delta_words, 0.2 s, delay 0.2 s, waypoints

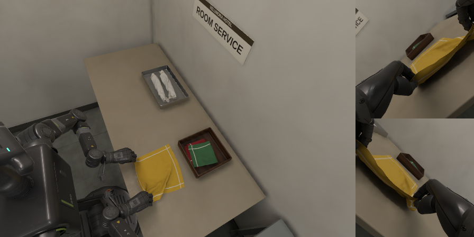R -82 1022 185, 34 93 16, 74 -37 57, 0, tips 9 51 119, 18 53 124, 3 56 126, -12 49 122, -27 52 110. L -183 1021 385, 33 93 17, -90 36 -26, 0, tips 14 -51 120, 18 -58 126, 4 -52 124, -13 -50 122, -28 -51 109. Base. Camera 1875, 7 82 56, 100 -8 0

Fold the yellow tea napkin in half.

R right 0t510516491i502485493m501490495r500501500l500501500 L right 2 down 1 away 1 tipleft 1t505482490i501519492m501504498r500500500l500499500 B501500500
